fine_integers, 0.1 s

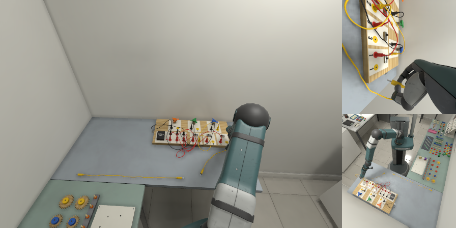R 521 -512 110, -5 -68 -73, 100 -7 -1, 0, tips 17 35 106, 19 56 108, 6 45 63. Base. Camera 20 141 873, 72 -29 -63, -37 -93 0
52055,-51160,10971,18570,17318,-7343,39,1700,3471,10595,1870,5553,10768,649,4467,6285,0,0,0

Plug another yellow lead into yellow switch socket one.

55283,-51033,8462,18206,17525,-7146,0,1828,4460,10101,2062,4561,10181,648,4446,6350,4,0,3
